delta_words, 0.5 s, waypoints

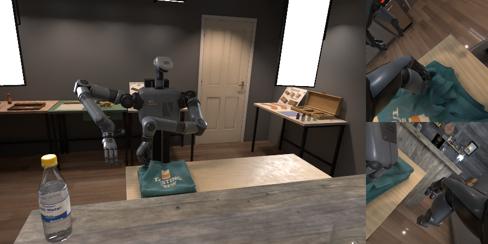R -358 594 1194, 8 97 -23, 32 -24 -92, 62, tips 17 8 123, 27 86 125, 6 86 125, -16 86 121. L -175 615 1267, 45 89 11, 86 -46 21, 0, tips 16 -45 121, 24 -57 125, 6 -56 125, -13 -50 120. Base. Camera 729, 1 28 96, 100 -3 0

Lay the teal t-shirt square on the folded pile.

R right 0 open 1t500500500i500500500m500500500r500500500 L left 23 down 6 away 7 tipaway 0t505475487i498520491m500511494r500500500 B500500500
